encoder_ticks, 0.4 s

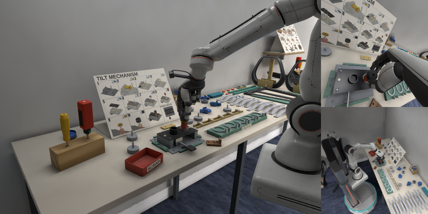R joints -9 -6 129 -59 55 74, 520 -28 121, -1 1 -100, 62 -78 -2, 34, tips 21 37 177, 34 92 178, 9 92 178, -14 61 79, -31 59 72. Torso joints 428. Base. Camera 134 880 476, 47 -83 -31, -87 -49 1
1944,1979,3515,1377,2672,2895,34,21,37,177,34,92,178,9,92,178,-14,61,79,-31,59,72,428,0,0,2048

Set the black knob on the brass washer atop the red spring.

1944,1980,3515,1377,2670,2896,41,21,33,177,34,96,178,9,96,178,-15,60,79,-31,59,73,428,0,0,2048
